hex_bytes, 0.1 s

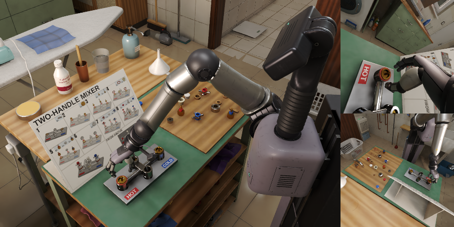R -176 910 707, 0 100 0, -96 0 -29, 43, tips 13 12 104, 20 68 106, 5 67 105, -8 34 55. Base. Camera 1000, -1 67 74, 100 1 0

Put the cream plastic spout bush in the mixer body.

71F73D7C2800800800823800800800800800800800800800800800800800800800
